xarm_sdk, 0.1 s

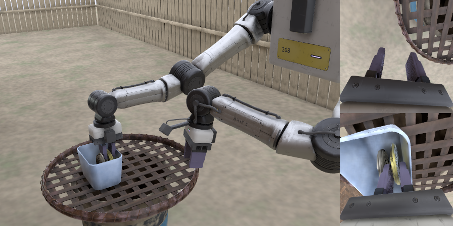R 691 -222 499, 0 1 -100, -100 -4 0, 16. L 528 46 559, 16 -5 -99, -28 -96 0, 45. Camera 992 780 1052, -44 -82 -38, -88 48 -3
right.set_servo_cartesian([690.8, -221.7, 499.0, -179.7, 0.3, -87.8])
right.set_gripper_position(149)
left.set_servo_cartesian([528.2, 46.2, 559.0, -179.9, -9.8, -16.5])
left.set_gripper_position(407)

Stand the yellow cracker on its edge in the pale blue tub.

right.set_servo_cartesian([690.7, -221.7, 502.0, -179.6, 0.2, -87.8])
right.set_gripper_position(221)
left.set_servo_cartesian([528.3, 46.0, 559.0, -179.9, -9.8, -16.5])
